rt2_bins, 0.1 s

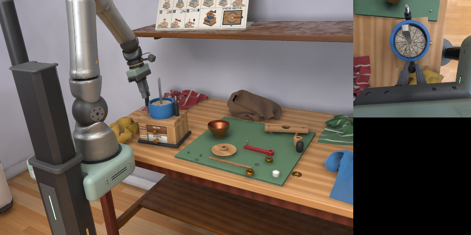R 376 31 199, 3 -21 -98, -99 -13 0, 17. Base. Camera -669 -827 649, 76 52 -39, 53 -84 -8

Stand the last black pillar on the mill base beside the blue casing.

0 128 128 120 128 128 128 255 128 128 128
